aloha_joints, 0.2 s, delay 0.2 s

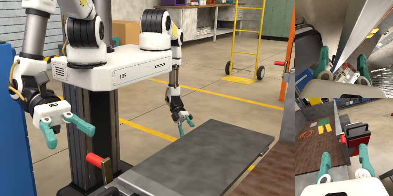R joints 53 37 -13 128 -63 -71 14, 368 -472 361, 95 -8 -30, -6 -100 7, 72. L joints 109 102 3 87 44 50 -78, 141 326 10, 74 -43 -52, 58 0 82, 72. Torso joints 534. Camera 823 -780 627, -61 72 -33, 77 64 0
[1.903, 1.788, 0.049, 1.522, 0.761, 0.865, -1.369, 1.00, 0.928, 0.653, -0.220, 2.235, -1.098, -1.247, 0.239, 1.00, 0.534]

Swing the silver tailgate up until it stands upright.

[1.870, 1.867, 0.094, 1.473, 0.785, 0.803, -1.366, 1.00, 0.938, 0.659, -0.242, 2.170, -1.229, -1.231, 0.376, 1.00, 0.534]
